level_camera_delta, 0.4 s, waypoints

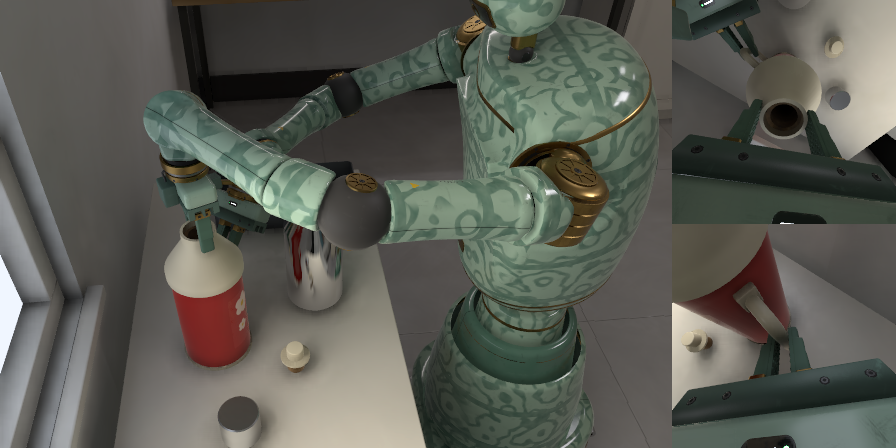R -214 850 875, -35 72 -59, -86 0 51, 13. L -214 692 776, 1 100 1, 47 0 -88, 56. Base. Camera 1688, 0 66 75, 100 0 0

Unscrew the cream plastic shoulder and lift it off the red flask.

R500500501500499501487 L499498498496393500490 B500500500
